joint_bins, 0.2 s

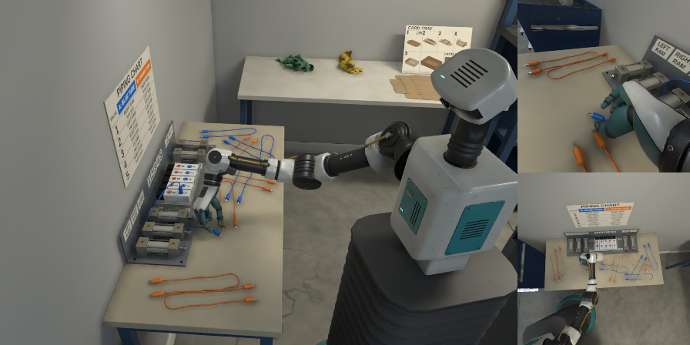R joints 36 34 60 72 -90 -36, 508 -371 894, -25 40 -88, 85 53 0, 14, tips 15 26 124, 16 67 125, 6 43 74, -10 40 66, -22 39 60. Torso joints 399. Base. Camera 569 582 1864, -17 -77 -61, -98 20 2

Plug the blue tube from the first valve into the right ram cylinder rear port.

128 126 122 126 131 123 36 128 128 128 128 128 128 128 128 128 128 128 128 128 128 128 128 128 128 128
